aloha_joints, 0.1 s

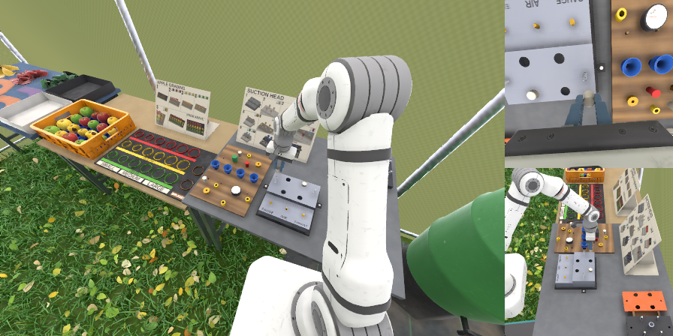R joints -25 32 107 0 41 31, 528 216 123, 0 0 -100, 12 99 0, 19. Torso joints 530. Base. Camera -2 172 737, 62 19 -77, 29 -96 0
[-0.431, 0.556, 1.867, 0.006, 0.721, 0.549, 0.17, 0.530, 0.000, 0.000, 0.000]

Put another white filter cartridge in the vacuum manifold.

[-0.369, 0.541, 1.927, -0.001, 0.678, 0.493, 0.00, 0.530, 0.000, 0.000, 0.000]
